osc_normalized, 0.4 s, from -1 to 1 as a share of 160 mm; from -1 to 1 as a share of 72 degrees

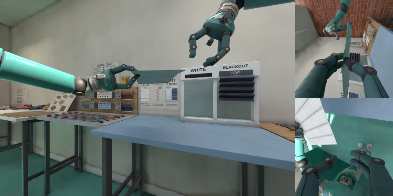R 523 -163 1107, -10 53 -84, -18 -84 -51, 31, tips 0 -25 145, 12 24 147, -12 24 147. L 635 45 1078, -1 -98 22, 3 -22 -98, 0, tips 0 6 144, 12 -4 146, -12 -5 146. Base. Head 0 0. Camera 186 0 983, 100 0 0, 0 -100 0

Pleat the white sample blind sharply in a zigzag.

[0.135, -0.124, -0.062, 0.429, -0.240, 0.319, 0.50, 0.000, 0.000, 0.000, 0.000, 0.000, 0.000, 0.000, 0.000, 0.000, 0.006, 0.051, 0.043, 0.002, -0.092, 0.005, 1.00, 0.000, 0.000, 0.000, 0.000, 0.000, 0.000, 0.000, 0.000, 0.000, 0.000, 0.000, 0.000, 0.000, 0.000]
